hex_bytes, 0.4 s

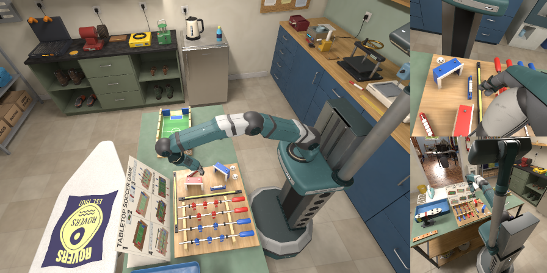R -106 842 575, -13 92 37, 90 27 -34, 96, tips 15 -12 123, 21 106 124, 4 106 125. Base. Camera 1053, -3 74 68, 100 4 0

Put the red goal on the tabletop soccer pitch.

78E8FFA5761B5F53D6000800800800800800800800800800800800800
